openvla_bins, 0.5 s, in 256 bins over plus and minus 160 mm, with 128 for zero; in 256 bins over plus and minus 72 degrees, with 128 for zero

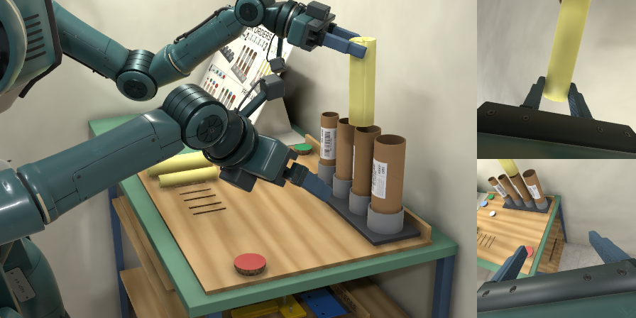R 68 28 952, 57 37 74, 70 25 -66, 110. L 216 -194 1219, 89 39 -24, 39 -36 84, 40. Base. Camera 656, -3 -92 -38

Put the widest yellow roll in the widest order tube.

128 128 128 128 128 128 255 164 145 118 128 128 128 84 128 128 128
